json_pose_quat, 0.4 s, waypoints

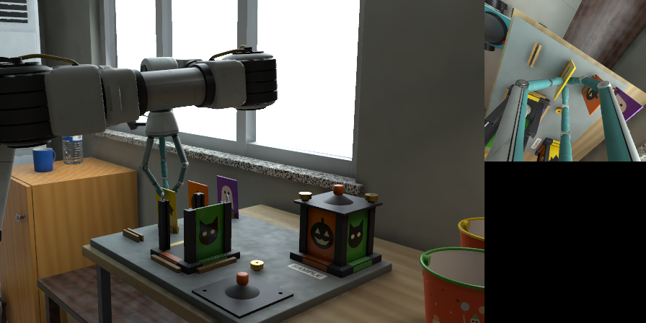R 496 59 919, 6 0 -100, 100 -5 6, 11, tips 0 -13 199, 9 5 199, -11 6 199. Base. Camera -244 -947 1224, 70 70 -18, 71 -71 1
{"arm": {"position": [0.496, 0.059, 0.919], "rotation": [0.021, 0.725, 0.688, 0.021], "gripper": 0.011, "thumb": [0.000, -0.013, 0.199], "index": [0.009, 0.005, 0.199], "middle": [-0.011, 0.006, 0.199]}, "base": [0.000, 0.000, 0.000]}

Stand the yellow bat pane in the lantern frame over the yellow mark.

{"arm": {"gripper": 0.005, "thumb": [0.000, -0.012, 0.199], "index": [0.008, 0.004, 0.200], "middle": [-0.006, 0.003, 0.199]}}
